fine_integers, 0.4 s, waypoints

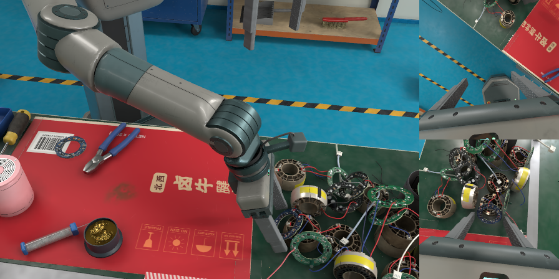R 885 -136 33, 28 28 -92, 71 -71 0, 84. L 587 99 219, 0 0 -100, 0 -100 0, 128. Camera 1148 -511 694, -56 43 -71, 61 80 1
88467,-13560,3268,-27116,-11189,-5528,8433,58686,9864,21880,-31410,-26,33,12800

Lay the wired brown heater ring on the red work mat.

88452,-13557,3313,-27120,-11328,-5449,5909,58704,9874,21863,-31414,-20,21,12800
